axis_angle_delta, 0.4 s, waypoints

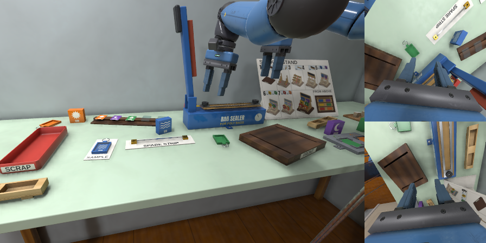R 517 -70 223, 0 0 -100, 99 -11 0, 48. L 518 153 174, 0 16 -99, 87 49 8, 48. Base. Camera -28 451 299, 88 -31 -37, -32 -95 3

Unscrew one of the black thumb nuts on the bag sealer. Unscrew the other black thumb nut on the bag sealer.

right position: -0.1 0.0 0.1; rotation: -0.01 -1.00 0.01 0.1
left position: -0.1 0.0 0.1; rotation: 0.04 -1.00 0.00 0.1
base: 4.0 -0.2 -3.6
